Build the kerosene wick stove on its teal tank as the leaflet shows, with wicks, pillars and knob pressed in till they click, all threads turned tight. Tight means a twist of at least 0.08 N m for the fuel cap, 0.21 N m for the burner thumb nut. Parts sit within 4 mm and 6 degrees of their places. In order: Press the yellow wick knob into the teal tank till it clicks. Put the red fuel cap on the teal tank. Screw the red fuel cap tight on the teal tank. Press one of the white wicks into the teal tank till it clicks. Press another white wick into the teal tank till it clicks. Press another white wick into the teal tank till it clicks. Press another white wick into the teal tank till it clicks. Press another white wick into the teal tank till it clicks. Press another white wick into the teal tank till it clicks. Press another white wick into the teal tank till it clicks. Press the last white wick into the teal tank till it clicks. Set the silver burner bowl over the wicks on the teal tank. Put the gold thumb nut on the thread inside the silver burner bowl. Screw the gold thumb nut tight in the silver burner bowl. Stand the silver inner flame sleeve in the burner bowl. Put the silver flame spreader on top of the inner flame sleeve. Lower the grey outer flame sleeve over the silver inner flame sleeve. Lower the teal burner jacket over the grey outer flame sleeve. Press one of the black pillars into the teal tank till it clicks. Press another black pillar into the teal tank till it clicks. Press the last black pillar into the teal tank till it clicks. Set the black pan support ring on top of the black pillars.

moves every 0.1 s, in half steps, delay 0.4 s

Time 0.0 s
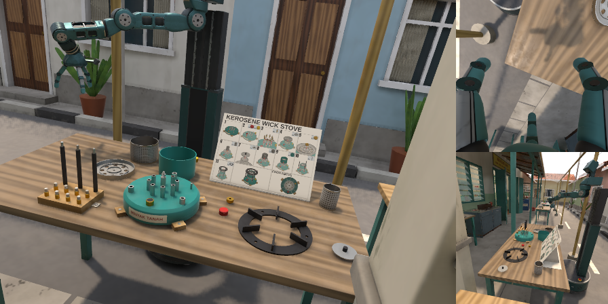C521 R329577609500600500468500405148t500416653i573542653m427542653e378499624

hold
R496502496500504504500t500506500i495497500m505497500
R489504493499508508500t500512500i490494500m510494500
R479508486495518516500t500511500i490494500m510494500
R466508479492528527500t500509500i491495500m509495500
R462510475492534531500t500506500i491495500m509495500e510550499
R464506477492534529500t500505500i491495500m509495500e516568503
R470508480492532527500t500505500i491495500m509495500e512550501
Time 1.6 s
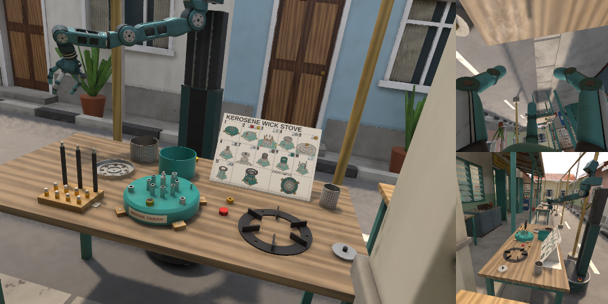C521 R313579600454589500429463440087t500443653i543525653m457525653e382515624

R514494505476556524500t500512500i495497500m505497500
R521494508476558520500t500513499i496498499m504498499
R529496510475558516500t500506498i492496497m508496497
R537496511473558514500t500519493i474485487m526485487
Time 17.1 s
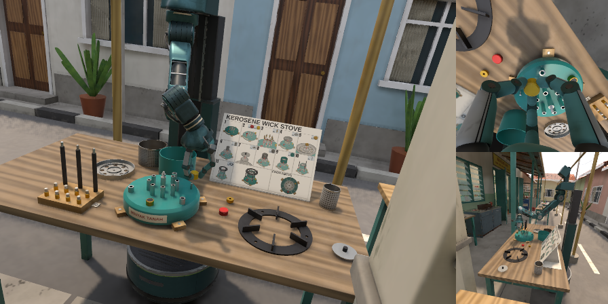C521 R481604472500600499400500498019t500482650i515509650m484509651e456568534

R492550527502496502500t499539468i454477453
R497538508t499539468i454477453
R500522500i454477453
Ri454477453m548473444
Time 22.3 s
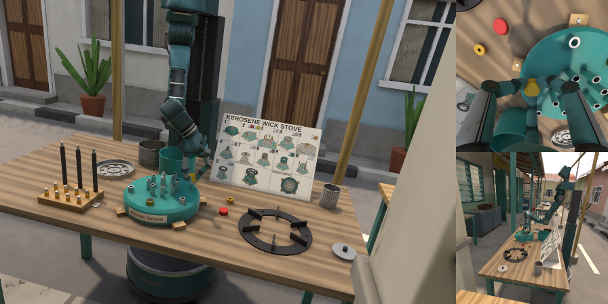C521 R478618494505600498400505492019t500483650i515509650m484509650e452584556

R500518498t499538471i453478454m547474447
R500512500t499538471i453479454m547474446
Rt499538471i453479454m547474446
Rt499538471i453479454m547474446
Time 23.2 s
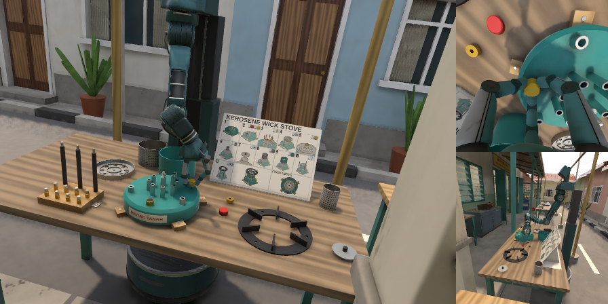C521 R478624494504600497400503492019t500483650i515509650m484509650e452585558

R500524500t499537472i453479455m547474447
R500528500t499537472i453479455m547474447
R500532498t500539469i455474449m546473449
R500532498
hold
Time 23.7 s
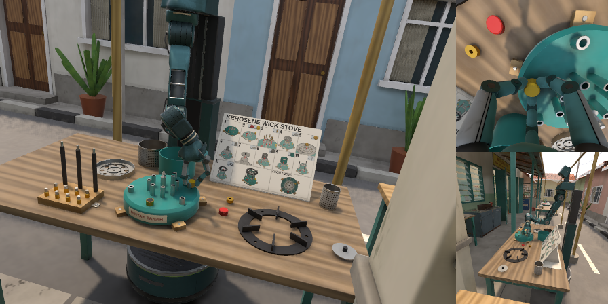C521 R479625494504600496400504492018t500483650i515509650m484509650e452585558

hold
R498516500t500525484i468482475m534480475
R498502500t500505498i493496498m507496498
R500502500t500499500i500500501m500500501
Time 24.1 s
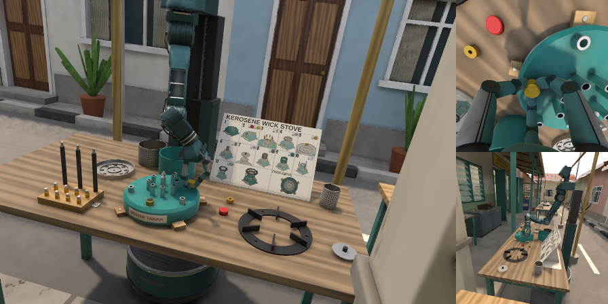C521 R479626494504600495400504492018t500483649i514508649m483510649e452585558

R500502500i501500500
Rt500500499m500500499
hold
Rm501499499
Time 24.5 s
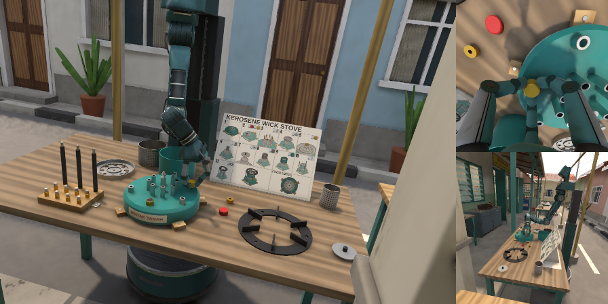C521 R478625494504600497400503492021t500481650i515509650m482510650e452585558

hold
R500498500i499499499m502499500
R500488500
R500476500t500499500i501500499m500500499
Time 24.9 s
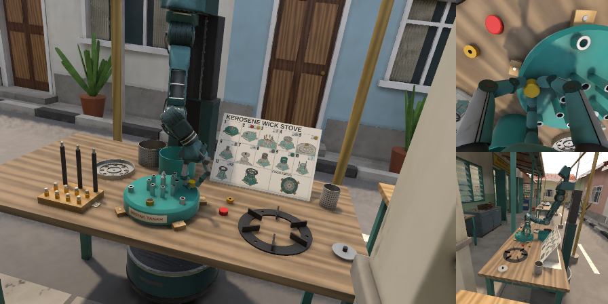C521 R479625494504600496400503492024t500480650i517510650m481511650e452585558

R502454500t500492501i508504500m495503500
R508442497t500489502i510506501m493504501
R529454490500494502500t500492502i509505502m493504502
R554476479502488502500
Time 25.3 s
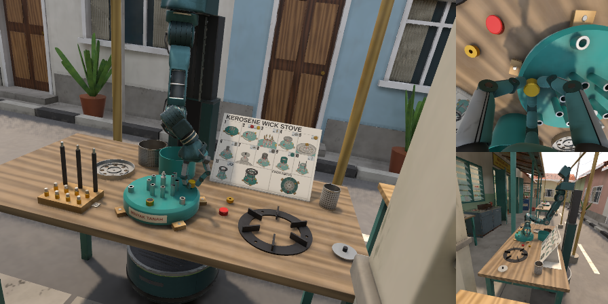C521 R478624494504600497400503492025t500480650i517510650m481511651e452585558

R582500469502482502500t500499501
R597516464502480502500i500500501
R603530463502480504500
R595538466502484504500
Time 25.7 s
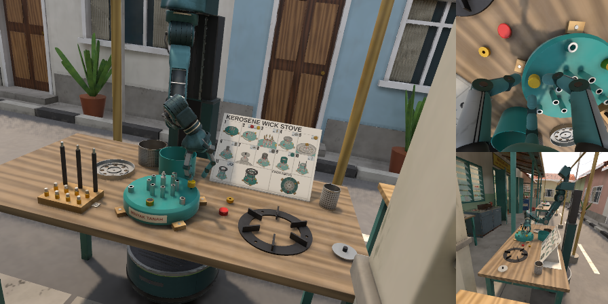C521 R482615493503600496401503489044t500470652i526515651m474515652e453583554

R570554474502488502500
R541566485500492500500
R516560495
R504540500
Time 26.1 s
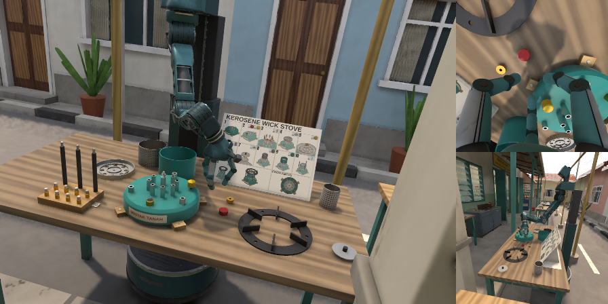C521 R502618486501600499403501476046t500469652i527516652m473516652e462576545

R500520500
hold
hold
hold
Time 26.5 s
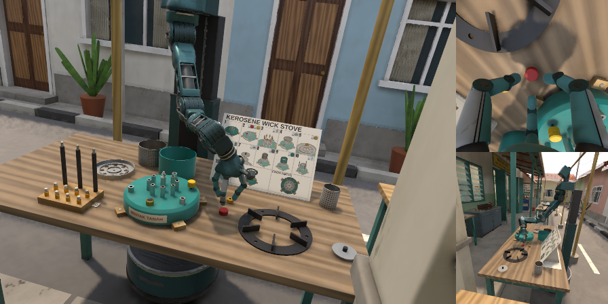C521 R509630483500600500404500472045t500469652i527515653m473516652e469570539

hold
R498508500
R498520502
R500536502502500502500
R500544502t500503500i497499500m502499500
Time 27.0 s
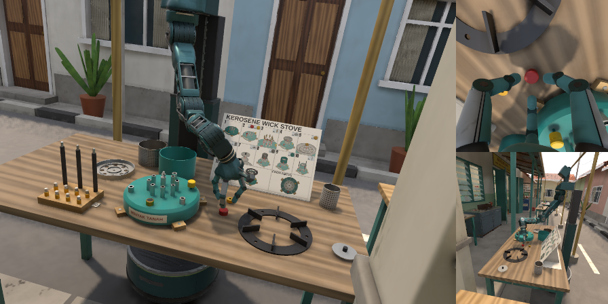C521 R510632483501600500404500472045t500469652i527515653m473516652e469570540

R500540502t500505500i496497500m504498500
R500528500t500505500i496497500
R500516500t500505500i496497500m504498500
Rt500505500i496497500m504498500
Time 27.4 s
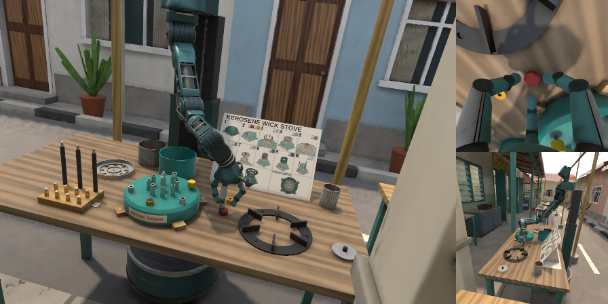C521 R509637483500600501404500472045t500469652i527515653m473516652e469570539

Rt500505500i496497500
Rt500505500i495497500m504498500
Rt500503499i495497498m504498499
Rt500511495i485492492m514492493
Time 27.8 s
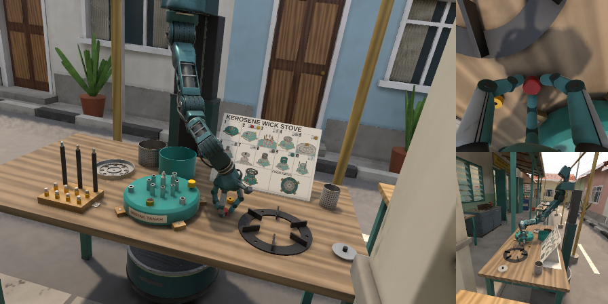C521 R509642483500600501404500472034t500476652i522513653m477513652e469569538

Rt500518490i476486485m523486486
Rt500521489i474485484m526485484
Rt500520490i475486484
Rt500519490
R500498500
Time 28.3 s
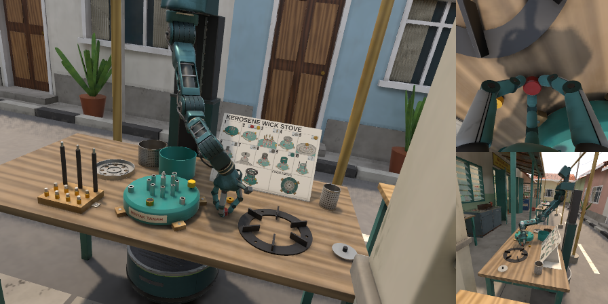C521 R509642483500600501404500472028t500479652i519511652m479512652e469569538

R500488500
R500474500
R496448496500498500500
R485430489
R462426473500502500500
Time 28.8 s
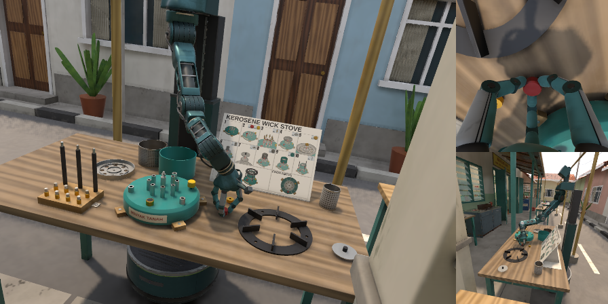C521 R509642483500600501404500472026t500480652i518510652m480511651e469569538

R440434457500504500500
R421446444500506500500
R411458441500508500500
R401464448500508502500
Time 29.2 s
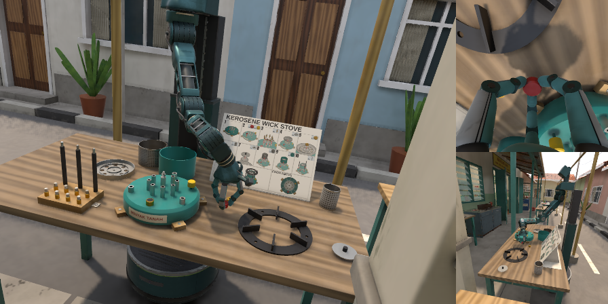C521 R509635483500600500404500471026t500480652i518510652m480511651e468570539

R396464461500508502500
R394462477500506500500
R391462493500508500500
R390464507500508500500
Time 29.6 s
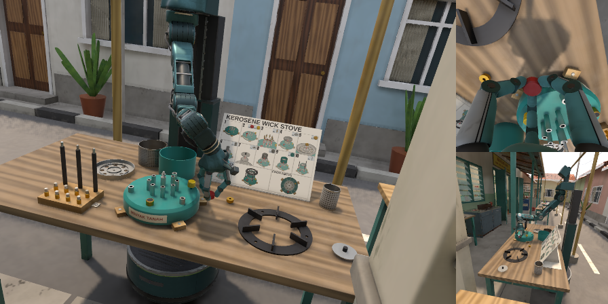C521 R494621472500600500403500475026t500480652i518510652m480511651e462566532

R395470515500510502500
R413484513500510502500
R433502512502508502500
R462518507
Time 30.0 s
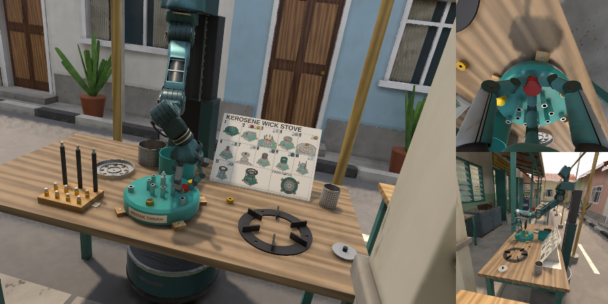C521 R472614467500600500402500480026t500480652i518510652m480511651e451563529

R484524503
R496518500
hold
hold
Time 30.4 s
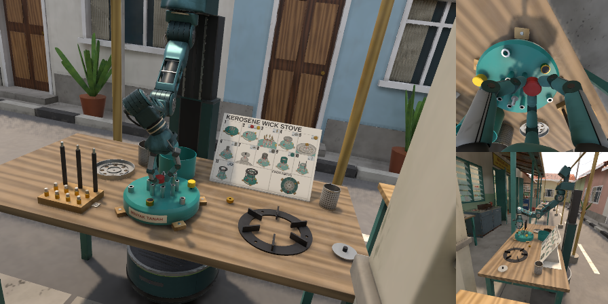C521 R454610469500600500401500486026t500480652i518510652m480511651e442566531

hold
Ri475487484
R502500500i475487484
Ri475487485
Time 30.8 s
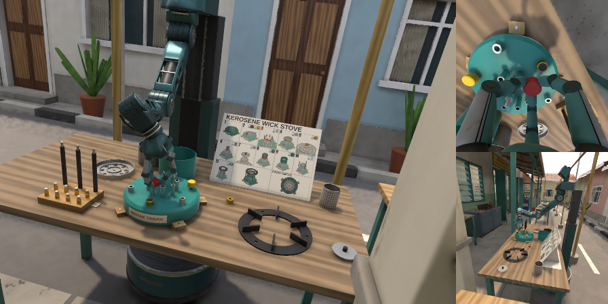C521 R451613470499600501401499487026t500480652i518510652m480511651e441566532

R502500500i475487485
Ri475487485
Ri475487485
Ri475487485
Ri475487485 B501500500
Ri475487485 B508500500
Ri475487485 B518500500
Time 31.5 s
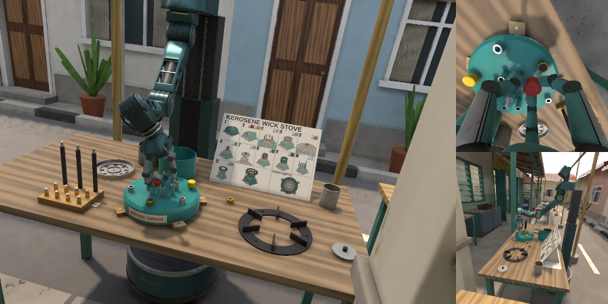C521 R452613470499600501401499487025t500480652i518510652m480511651e441566532

Ri475487485 B523500500
Ri475487485 B518500500
Ri475488485
Ri475488485
Ri475488485
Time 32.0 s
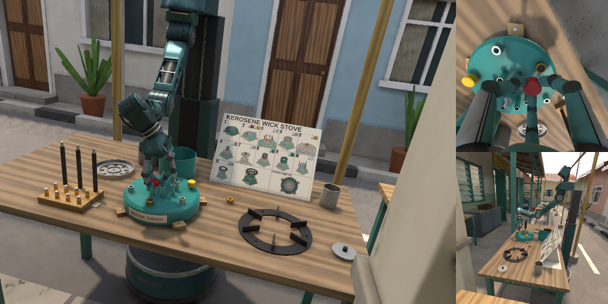C521 R451613468499600500401499487025t500480652i518510652m480511651e440566529

Ri475488485
Ri475488485
Ri475488485
Ri475488485
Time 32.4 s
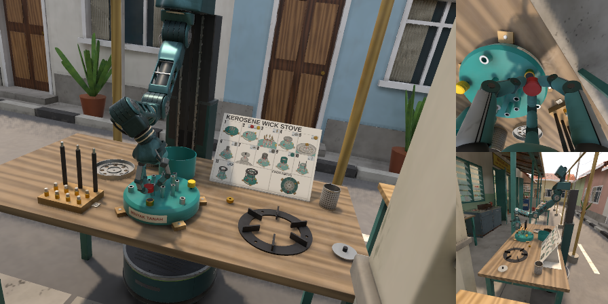C521 R449614461500600501401500487025t500480652i518510652m480511651e439566524

Ri475488485
Ri475488485
Ri474488485
R500504498500498500500i474488485
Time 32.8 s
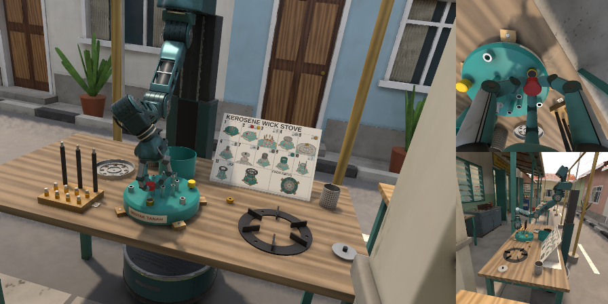C521 R449614462499600501401499487025t500480652i518510652m480511651e439566525

R500514498500492500500i474488485
R500522502500488498500i474488485
R500528504500488498500i474488485
R500528502i474488485
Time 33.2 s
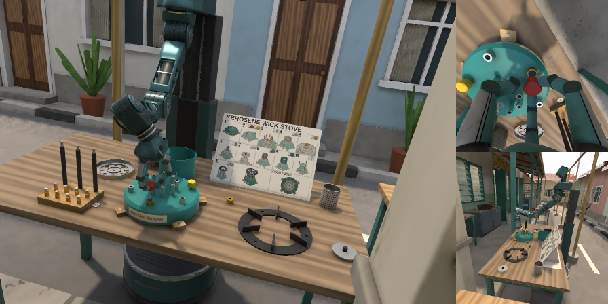C521 R449613463499600500401499487025t500480652i518510652m480511651e439566525

R500518500i474488485
Ri474488485
Ri474488485
Ri474488485
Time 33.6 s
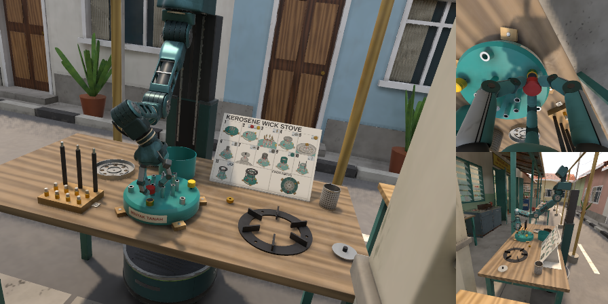C521 R449617463500600500402500480025t500480652i518510652m480511651e439566524

Ri474488485
Ri474488485
Ri474488485
Ri474488485
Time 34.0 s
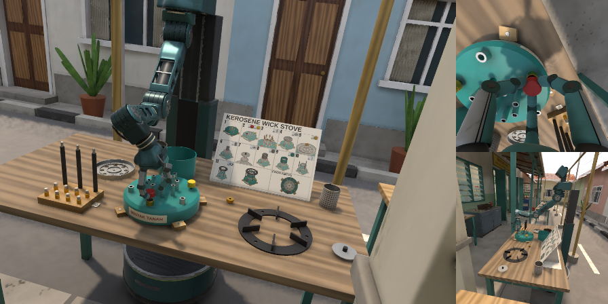C521 R449620463500600500402500479025t500480652i518510652m480511651e439566524

Ri474489485
Ri474489485
R500502500i474489485
R502508498498498500500i474489485
R502514498i474489485
R502518498i474489485
R500518500i474489485
R500516500i474489485
R500516500i474489485
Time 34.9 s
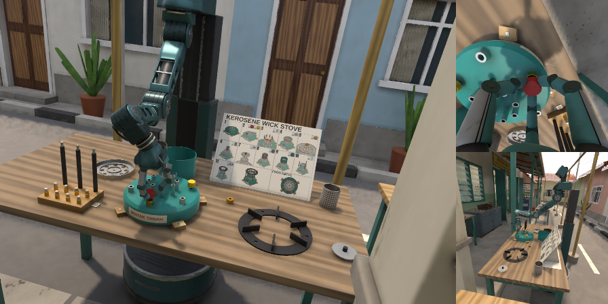C521 R449620463500600500402500479025t500480652i518510652m480511651e439566525

Ri474489485
Ri474489485
Ri474489485
Ri474489485
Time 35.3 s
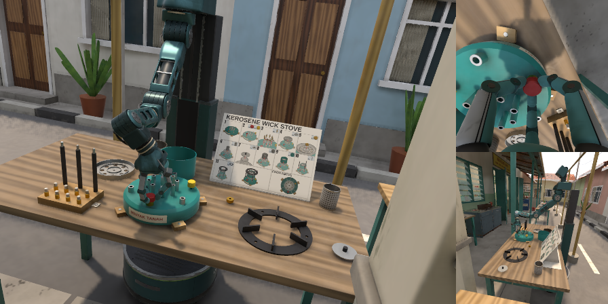C521 R450624462500600500402500479025t500480652i518510652m480511651e439566525

R500500500500508500500i474489485
R500502500500532500500i474489485
R500502500500558500500t499519490i474489485
R500502500500582500500t499519490i474489485
R500502500500596500500t499519490i474489485
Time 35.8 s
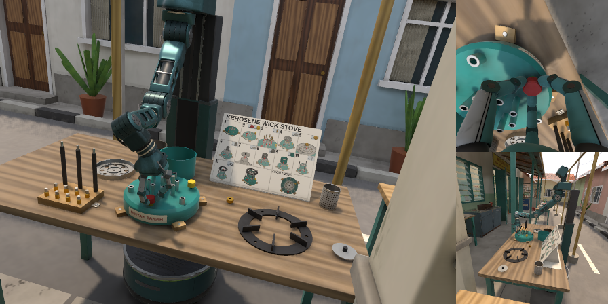C521 R450625463500600500402500479025t500480652i518510652m480512651e439566525

R500502502500602502500t499519490i474489485
R500502502500602502500i474489485
R500502502500604500500i474489485
R500502502500600500500t500513493i481492490m518490490
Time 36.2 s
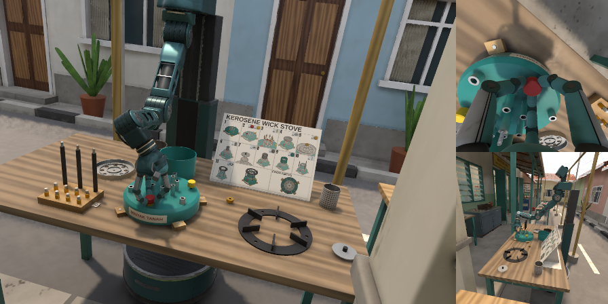C521 R449625462500600500403500523025t500480651i518510652m480511651e439572530

R500502502500588502500t500504499i494498498m506497498
R502500502500564502500t500499500i501500500m499500500
R502490502500510502500t500499500
R500484502500454500500t500499500i501500500m499501500
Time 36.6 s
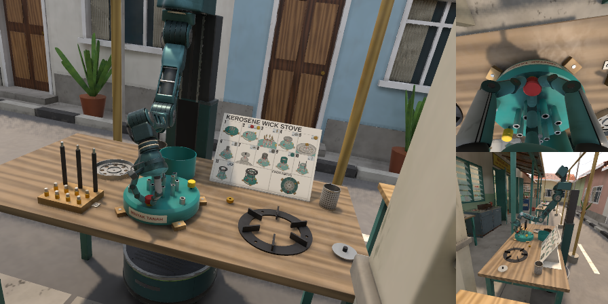C521 R449625462500600500442500582025t500480651i518510652m480511651e442579540

R500482502500414500500t500499499i501500499m498501500
R500488502500398500500t500494499i504502499m495503500
R500500500500392500500t500493500i505503500
R498508498500390500500t500502501i498499501m502499501
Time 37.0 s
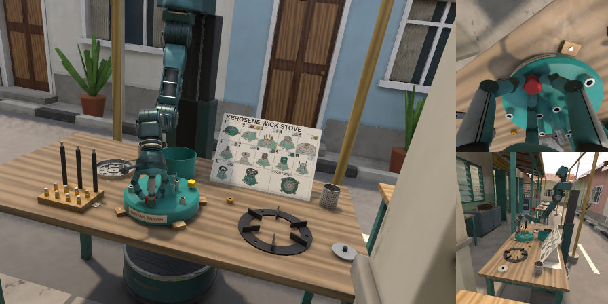C521 R449624463500600501467499594031t500477652i521512653m479512652e445581544

R498512498500390500500t500503501i497498501m503498501
R498514500502394500500t500504500i496498500m502499501
R500508500500406498500t500504500i496498500m504498500
R502502500500430498500t500503499i495497498m504497498
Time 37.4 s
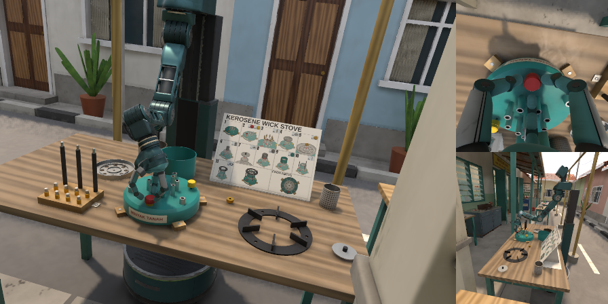C521 R449622463499600500419499558039t500472651i524514652m475514652e441577538

R500500500500488500500t500511495i485491492m514492493
R500500500500546502500t500517491i477487486m522488487
R500500500500586500500t500513494i481489490m517490491
R500498500500602500500i482490491
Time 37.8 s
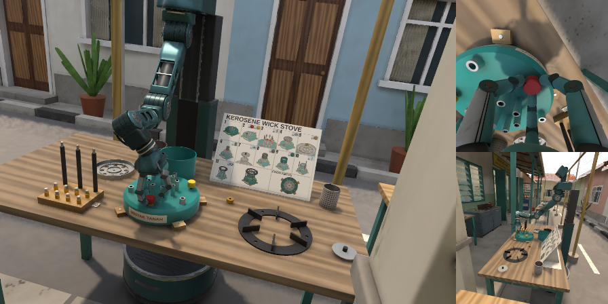C521 R449625463500600500402500482030t500477652i521512653m479512653e439568527

R500498500498608500500t500513494i481489490m518490491
R500498500498608500500t500516493i479488488m520488489
R500498500498610500500t500518492i476486486m523487487
R500498500500606500500t500513494i482489490m517490491
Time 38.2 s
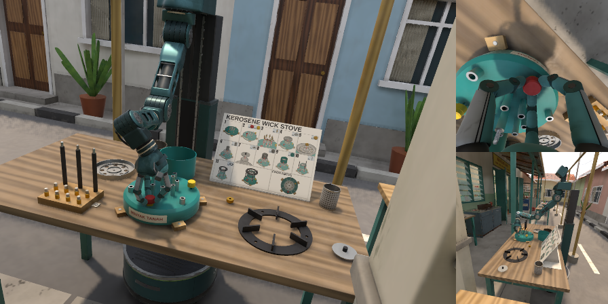C521 R449625463499600500401499516027t500479651i519511652m481511651e439571530

R500498500500596500500t500504498i495497498m505497498
R500496500498570500500t500499500i501500500m499500500
R502488500498512500500t500499500i501501500m499501500
R502484502500454500500t500498500i501501500m499501500
